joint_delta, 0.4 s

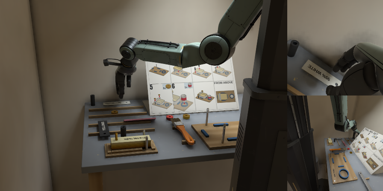R joints -68 22 69 -28 -67 55, 385 552 63, -2 2 -100, 94 33 -1, 47, tips 22 45 148, 27 103 151, 5 119 151, -13 48 80. Torso joints 824. Base. Camera -764 297 472, 93 12 -33, 13 -99 1

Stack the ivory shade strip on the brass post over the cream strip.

R498511418481563541503t500500500i500500500m500505499r500500500 B500500500
